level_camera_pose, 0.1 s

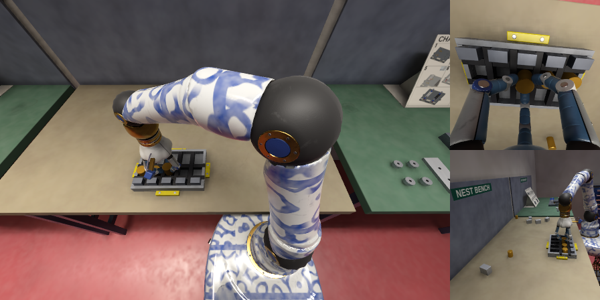R -197 492 274, 0 100 -1, -91 1 42, 26, tips 0 -21 146, 18 11 146, -18 10 146. Base. Head 0 55. Camera 1416, 0 82 57, 100 0 0
R451623319500600499409501542026t500500500i500500500m500500500 B500500500 E500500

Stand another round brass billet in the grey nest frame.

R451624319500600499409501541011t500512494i486492493m514490492 E499500
